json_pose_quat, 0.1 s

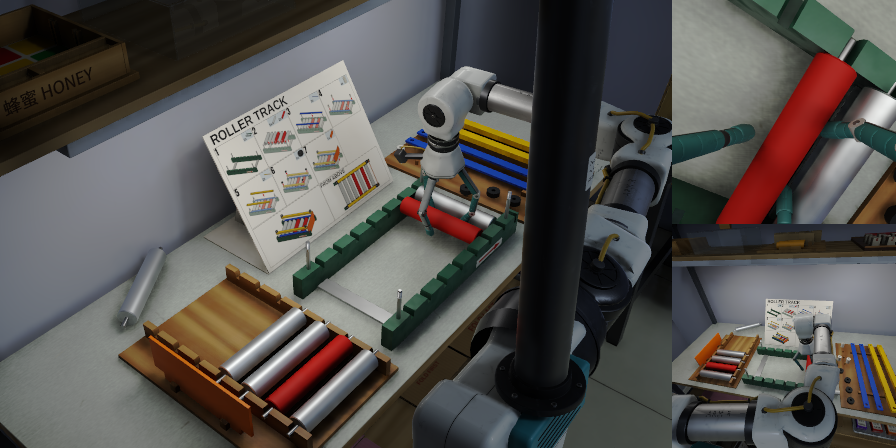R 474 -588 861, 2 -13 -99, 1 -99 13, 68, tips 0 -38 199, 37 22 200, -35 21 200. Base. Camera -163 513 1815, 51 -61 -61, -77 -64 -1
{"arm": {"position": [0.474, -0.588, 0.861], "rotation": [0.067, 0.998, 0.006, 0.012], "gripper": 0.068, "thumb": [0.000, -0.038, 0.199], "index": [0.037, 0.022, 0.200], "middle": [-0.035, 0.021, 0.200]}, "base": [0.000, 0.000, 0.000]}

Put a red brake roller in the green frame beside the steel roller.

{"arm": {"position": [0.474, -0.588, 0.871], "gripper": 0.066, "thumb": [0.000, -0.037, 0.199], "index": [0.037, 0.022, 0.199], "middle": [-0.034, 0.019, 0.199]}}
